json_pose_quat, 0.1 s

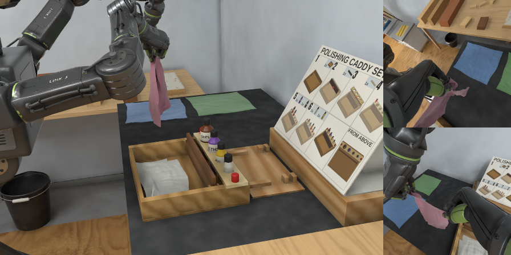R 464 126 315, -7 50 -86, 99 13 -1, 0, tips 12 40 124, 20 48 125, 6 45 63, -10 43 56, -22 42 51. L 482 283 298, 26 0 -97, 79 -57 21, 0, tips 13 -38 125, 17 -52 126, 6 -45 63, -10 -43 56, -22 -42 51. Base. Camera 332 -1124 591, 18 91 -39, 98 -21 -5
{"right": {"position": [0.464, 0.126, 0.315], "rotation": [0.200, -0.638, -0.724, -0.171], "gripper": 0.000, "thumb": [0.012, 0.040, 0.124], "index": [0.020, 0.048, 0.125], "middle": [0.006, 0.045, 0.063], "ring": [-0.010, 0.043, 0.056], "little": [-0.022, 0.042, 0.051]}, "left": {"position": [0.482, 0.283, 0.298], "rotation": [0.061, 0.879, 0.458, 0.117], "gripper": 0.000, "thumb": [0.013, -0.038, 0.125], "index": [0.017, -0.052, 0.126], "middle": [0.006, -0.045, 0.063], "ring": [-0.010, -0.043, 0.056], "little": [-0.022, -0.042, 0.051]}, "base": [0.000, 0.000, 0.000]}

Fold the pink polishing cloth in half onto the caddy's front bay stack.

{"right": {"position": [0.465, 0.125, 0.315], "rotation": [0.196, -0.637, -0.726, -0.171], "gripper": 0.001, "thumb": [0.017, 0.053, 0.120], "index": [0.020, 0.037, 0.120], "ring": [-0.010, 0.044, 0.055]}, "left": {"position": [0.482, 0.284, 0.299], "rotation": [0.058, 0.882, 0.452, 0.118], "thumb": [0.016, -0.051, 0.121], "index": [0.019, -0.039, 0.121], "middle": [0.006, -0.045, 0.062], "little": [-0.021, -0.041, 0.051]}}
